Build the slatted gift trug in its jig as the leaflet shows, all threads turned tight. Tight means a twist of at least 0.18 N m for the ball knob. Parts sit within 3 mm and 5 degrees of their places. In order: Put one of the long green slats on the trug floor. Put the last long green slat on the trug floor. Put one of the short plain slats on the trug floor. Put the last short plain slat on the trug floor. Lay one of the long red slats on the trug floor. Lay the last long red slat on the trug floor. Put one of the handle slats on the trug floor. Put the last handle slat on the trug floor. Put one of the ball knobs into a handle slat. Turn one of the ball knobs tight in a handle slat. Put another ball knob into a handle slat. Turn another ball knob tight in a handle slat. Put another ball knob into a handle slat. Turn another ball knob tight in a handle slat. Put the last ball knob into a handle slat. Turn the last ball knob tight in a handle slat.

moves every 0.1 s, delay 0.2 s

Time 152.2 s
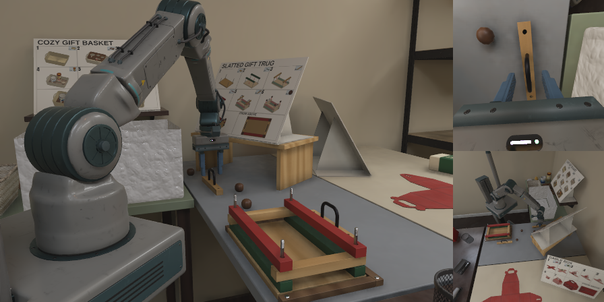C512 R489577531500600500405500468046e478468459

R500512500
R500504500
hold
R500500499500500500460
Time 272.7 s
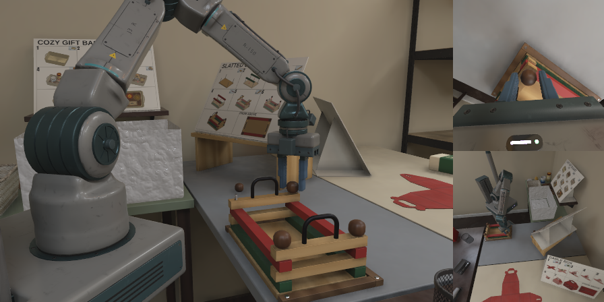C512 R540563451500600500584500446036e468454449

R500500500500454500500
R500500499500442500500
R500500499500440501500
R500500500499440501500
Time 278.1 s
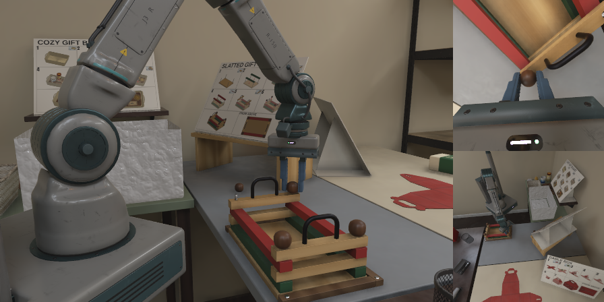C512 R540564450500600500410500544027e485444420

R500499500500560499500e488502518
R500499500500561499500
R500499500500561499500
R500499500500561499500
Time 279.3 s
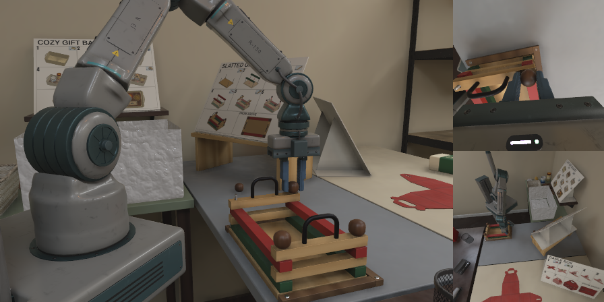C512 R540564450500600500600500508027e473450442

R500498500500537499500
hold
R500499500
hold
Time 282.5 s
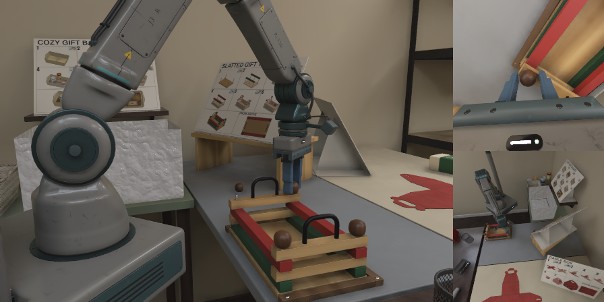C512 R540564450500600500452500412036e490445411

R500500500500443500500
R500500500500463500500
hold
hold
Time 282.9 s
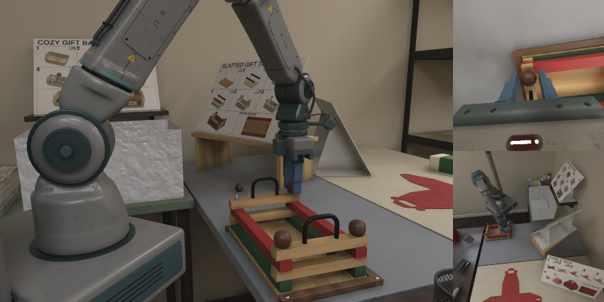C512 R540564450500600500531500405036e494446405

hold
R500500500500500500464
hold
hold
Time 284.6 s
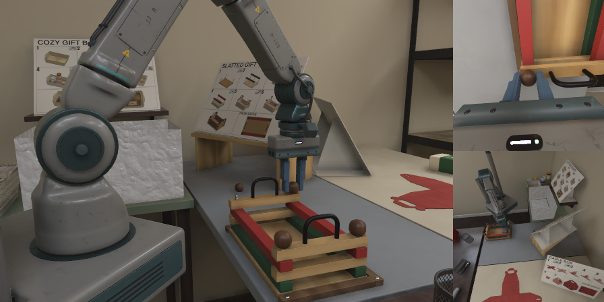C512 R540564451500600500402500481026e488444416

R499500499500561500500
R500500499499561500500
R500500500499561499500
R500499500500560499500
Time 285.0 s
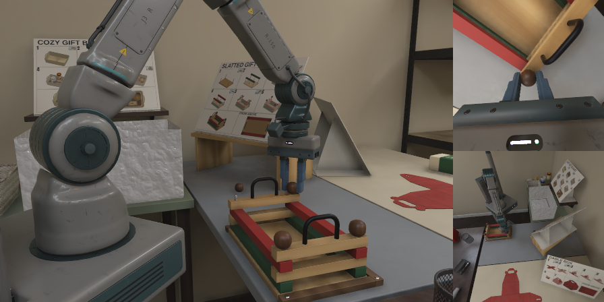C512 R540564450500600500422499563026e484444422

R500499500500560499500
R500499500500561499500
R500499500500561499500
R500499500500561499500
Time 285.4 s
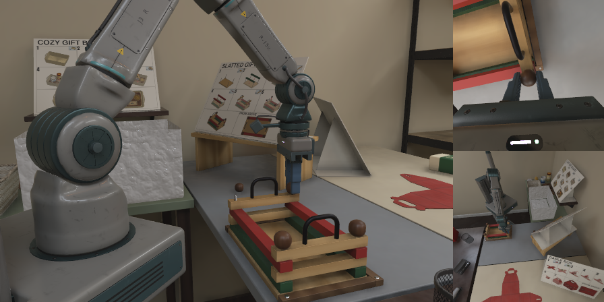C512 R540564450500600500497500600026e480445429

R500499500500560499500
R500499500500560499500
R500499500500561499500e487509522
R500499500500561499500
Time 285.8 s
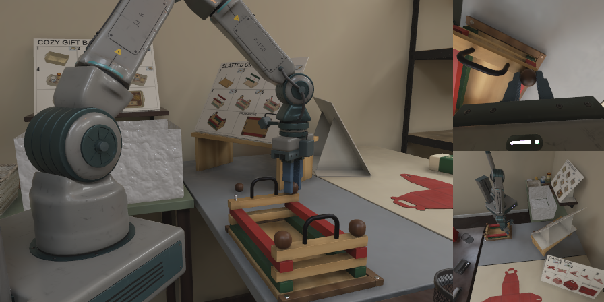C512 R540565450500600500574500567026e476447436

R500499501500561499500
R501499500500560499500
R501498500500556499500
R500498500500537499500
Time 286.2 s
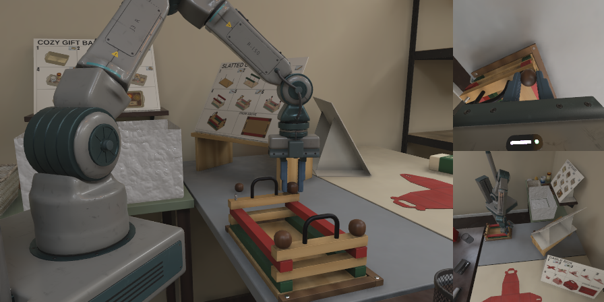C512 R540565450499600500599501486026e472451445

R500499500
hold
hold
R500499500500500499510
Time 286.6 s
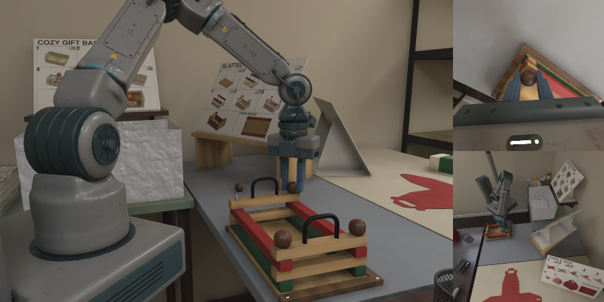C512 R540565450499600500584501445026e469454450

R500500500500496499500
R500500500500478500500
R500501499499458500500
R501500499500448500500
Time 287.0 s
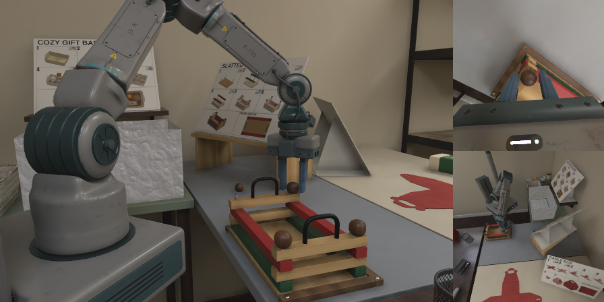C512 R540565451500600500586500450036e469454450

R500500500500446500500
R500499500500445501500
R500500500499445501500
R500500500500445501500
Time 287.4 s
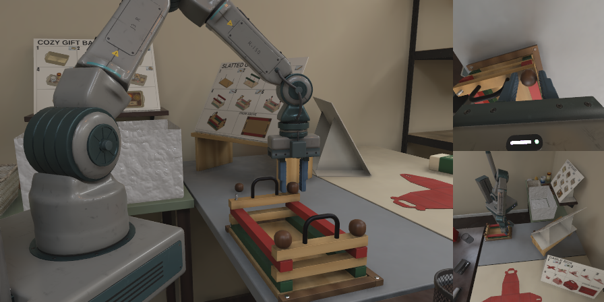C512 R540565450500600500598500521036e472450443

R500500500500445500500
R500500500500446500500
R499500500500446501500
R500500500500445501500
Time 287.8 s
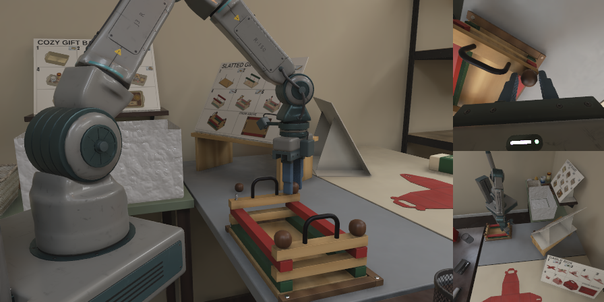C512 R540565450500600500554500584036e476447435

R500499500500445500500
R500499500500446500500
R499500500500446501500
R500500500500445501500
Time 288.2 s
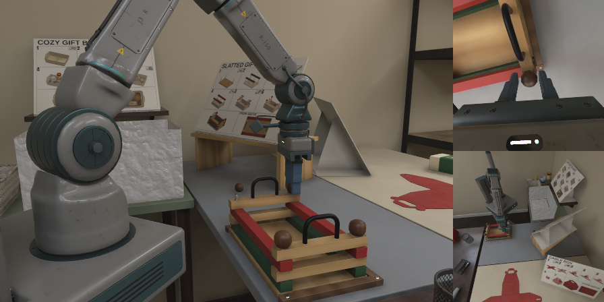C512 R540564450500600500479500598036e480445429

R500500500500449500500
R500500500500467500500
hold
R500500500500498500500
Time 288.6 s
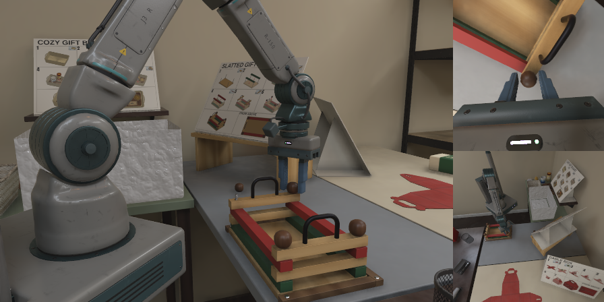C512 R540564450500600500419500558036e484444423

hold
R500499500500500500464
hold
hold
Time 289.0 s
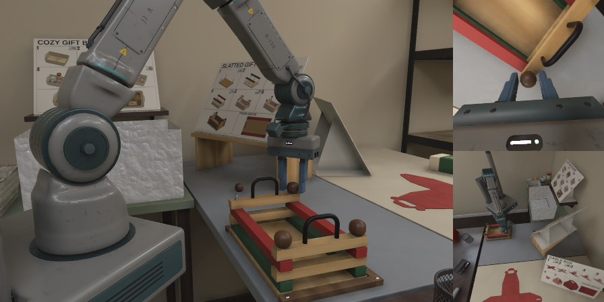C512 R540564450500600500416500554033e484444422

hold
R500500500500504500500
R500500500500524500500
R500500500500546500500e491502516
R500500500500558499500
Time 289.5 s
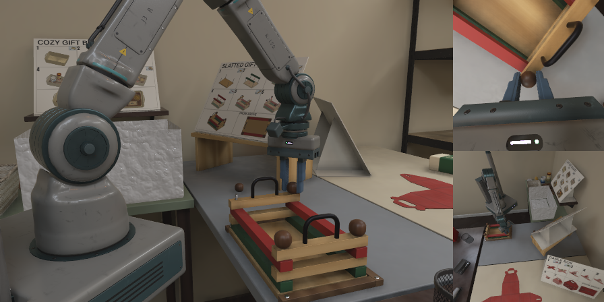C512 R540564450500600500417500556026e484444422

R500500500500561499500
R501500500500561499500
R501500499500560499500
R501500499500560499500
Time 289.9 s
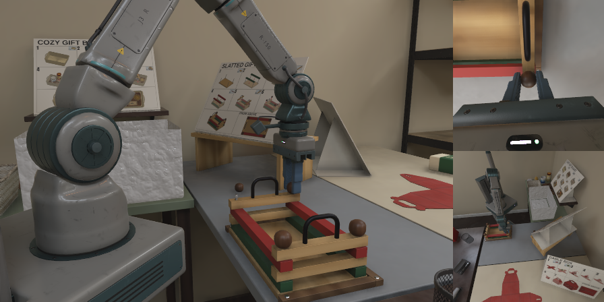C512 R540564451500600500476500597026e480445429

R501500499500561499500
R501500499500561499500
R500499499500560499500
R500499499500560499500
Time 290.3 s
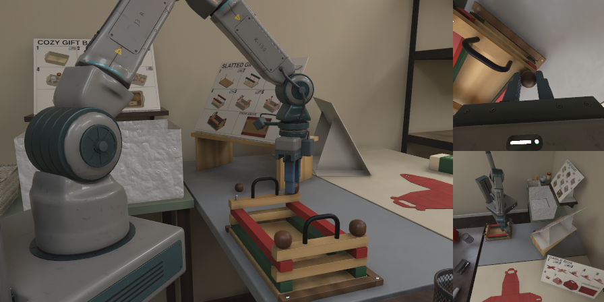C512 R540565451500600500559500581026e476447436

R500499499500560499500
R500499499500561499500
R500499499500557499500
R500499499500536499500
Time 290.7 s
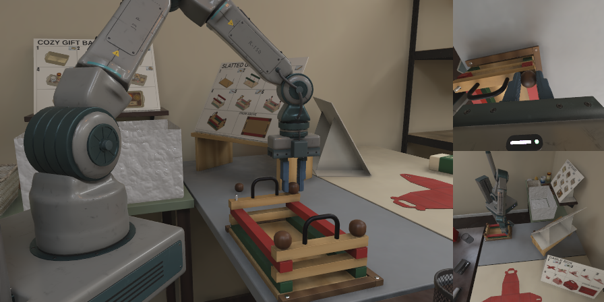C512 R540565451500600500600500508026e472451444

R500499500500514499500
hold
hold
hold
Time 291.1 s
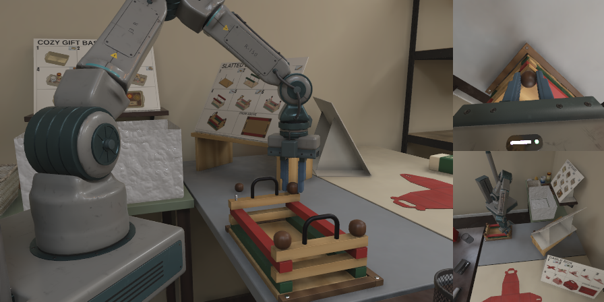C512 R540565450500600500590500456026e470454449

hold
R499499500
hold
R499498500500501500500
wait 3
R500499500500510500500
R500499500500518500500
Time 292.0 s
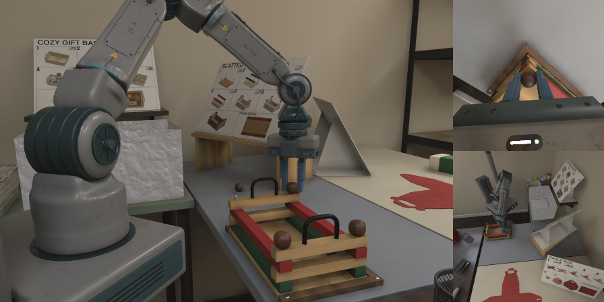C512 R540565450500600500590500455026e469453449

R500499500500515500500
hold
hold
R500498500500501500510
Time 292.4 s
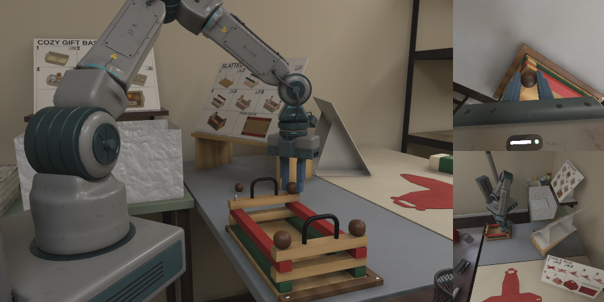C512 R540565450500600500581500441026e469455450

hold
hold
hold
R499498500
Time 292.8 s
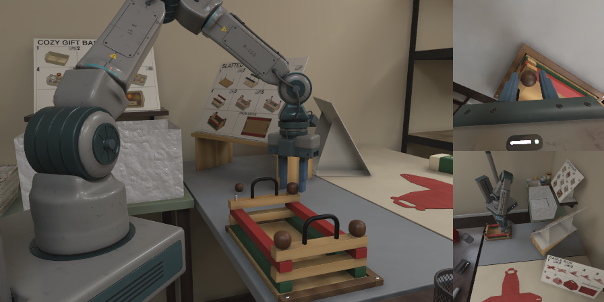C512 R540564451500600500580500440036e468455450

R499484500500499500500
R498470503500495500500
R493470516500482500500
R487482531499469500516
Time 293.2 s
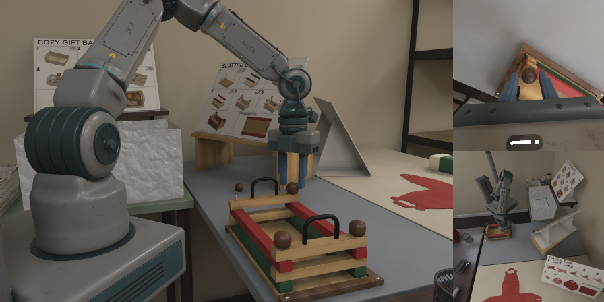C512 R540560451500600500581500441036e467454450

R484497539499461500500
R484506539500459500500
R485511535500459501500
R486512533500459501500
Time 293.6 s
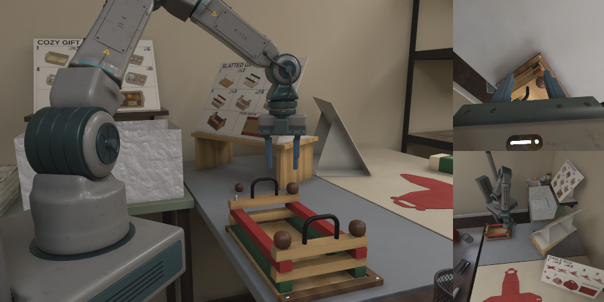C512 R534554463500600500598500482052e462449446

R486512532500459500500
R486511531500459500500
R487511530500459500500
R488511530500459501500
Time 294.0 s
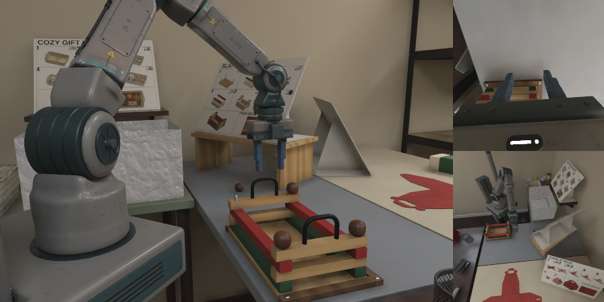C512 R529559477500600500592500540052e462450448

R487511530500459501500
R487511530500459500500
R487511531500459500500
R486511531500459500500
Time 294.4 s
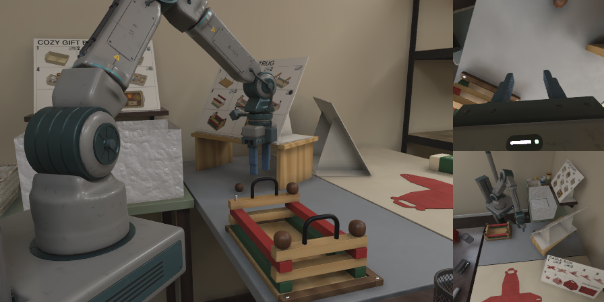C512 R524563489500600500553500585052e464453450

R486512532500459500500
R486513534500459500500e504514513
R485514537500460501500e503517515
R483514538500461501500
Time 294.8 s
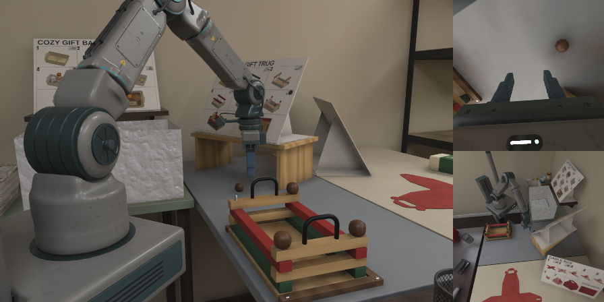C512 R518568503500600500497500600052e467457453

R484513534500467500500
R487510528500475500500
R493506517500486500500
R498502507
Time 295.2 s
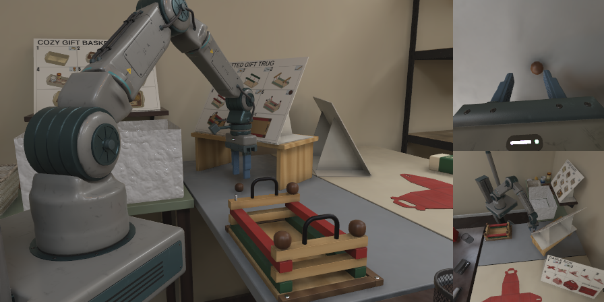C512 R512574517500600500448500585052e468464460

hold
hold
hold
hold
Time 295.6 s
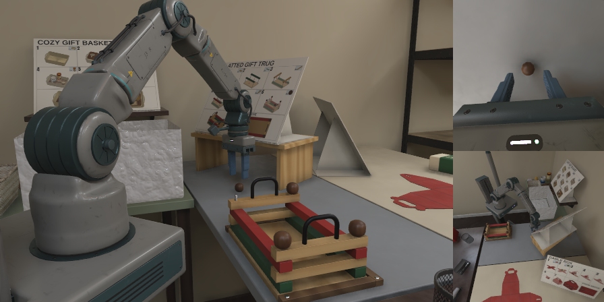C512 R511575520500600500441500581052e469467462

R501500499
hold
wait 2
R500508500500494500500
R501516500500489500500
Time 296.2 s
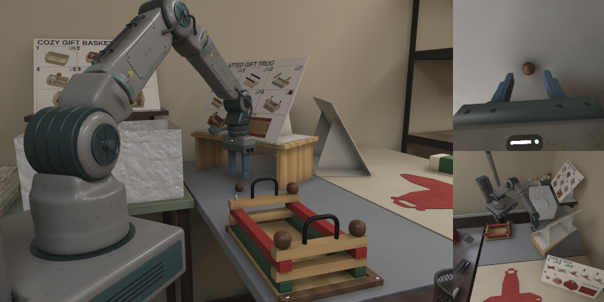C512 R511575520500600500441500581052e469467461

R501520500500486500500
R501519500500487500500
R500518499500491500500
R500515499
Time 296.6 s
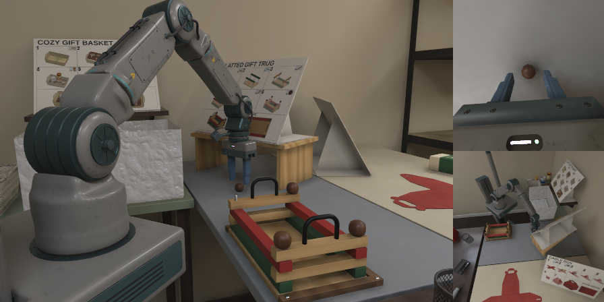C512 R511580520500600500432500573052e471469463

R500509500
hold
hold
R500500500500500500460
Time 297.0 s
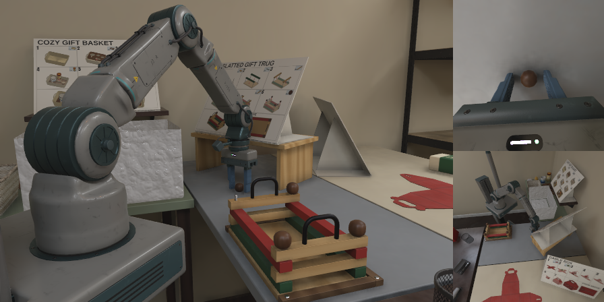C512 R511586520500600500426500567052e473472464

R500500500500500500460
R500500500500500500460
R500499500500500500490
R500500500500500500490
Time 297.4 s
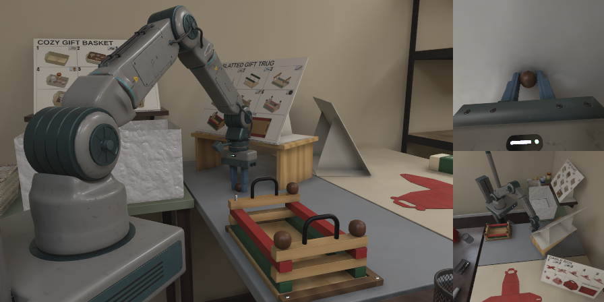C512 R511586520500600500426500567027e473472464

R500500500500500500490
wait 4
R500482498500495500500
R500464495500488500500
R499455483500476500500
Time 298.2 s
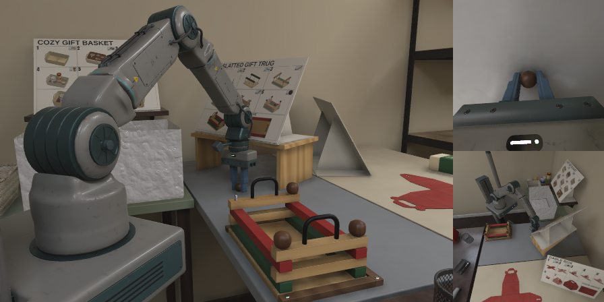C512 R511586520500600500426500567027e473472464

R498460469500465501500
R498471459500458501500
R497482455499456501500
R496490455499456500500
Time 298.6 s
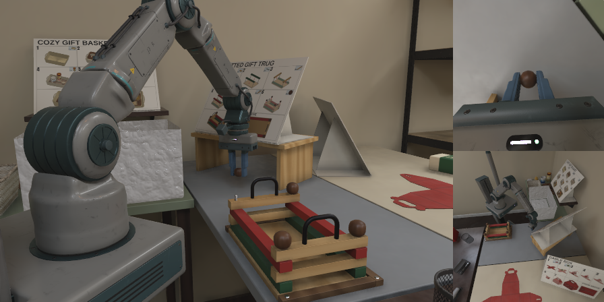C512 R510571514500600500409500541027e472460454

R497492457499456500500
R497493458499456500500
R497494458499456501500
R497494459500456501500
